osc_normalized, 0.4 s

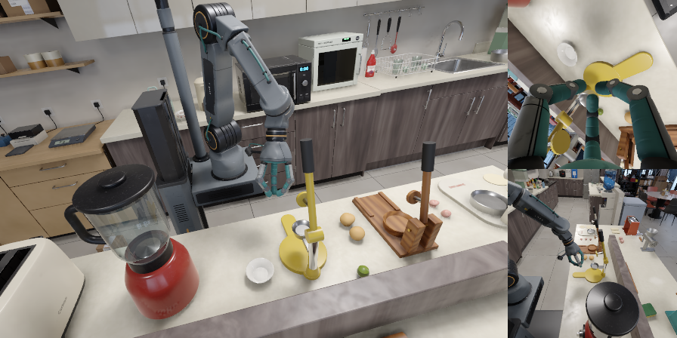R 171 -371 171, -19 -39 -90, 91 26 -31, 13, tips 0 -18 144, 11 7 142, -11 6 142. Camera 47 -908 617, 11 83 -54, 97 -20 -10

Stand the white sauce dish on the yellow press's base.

[-0.267, -0.357, -0.372, -0.168, -0.056, -0.298, 0.54, 0.000, 0.000, 0.000, 0.000, 0.000, 0.000, 0.000, 0.000, 0.000]
